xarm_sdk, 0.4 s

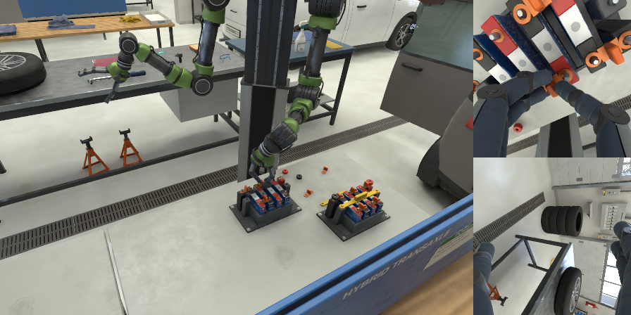R 337 -673 389, 44 -76 -47, 24 -41 88, 126, tips 0 -75 146, 12 74 147, -12 74 147. L 474 72 133, -4 6 -100, 0 -100 -6, 6, tips 0 12 145, 12 -9 145, -12 -13 147. Base. Camera 1377 127 911, -79 -14 -60, -20 98 3
right.set_servo_cartesian([337.4, -672.6, 388.5, 118.2, 0.2, 30.1])
right.set_gripper_position(850)
right.move_thumb(0.0, -74.9, 145.6)
right.move_index(11.5, 73.7, 146.7)
right.move_middle(-11.5, 73.7, 146.7)
left.set_servo_cartesian([473.8, 72.1, 133.1, -176.4, 2.2, -0.1])
left.set_gripper_position(40)
left.move_thumb(0.0, 12.0, 145.0)
left.move_index(11.5, -8.9, 145.2)
left.move_middle(-11.5, -13.1, 146.7)
base.move(0.0, 0.0, 0.0)

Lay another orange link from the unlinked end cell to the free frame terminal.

right.set_servo_cartesian([337.2, -672.7, 388.5, 118.2, 0.3, 30.1])
right.move_index(11.5, 73.6, 146.8)
right.move_middle(-11.5, 73.6, 146.8)
left.set_servo_cartesian([466.3, 117.1, 158.8, -176.4, 2.2, 2.7])
left.set_gripper_position(129)
left.move_thumb(0.0, 18.9, 145.5)
left.move_index(11.5, -17.3, 146.4)
left.move_middle(-11.5, -17.4, 146.9)
base.move(0.1, 0.0, 0.0)
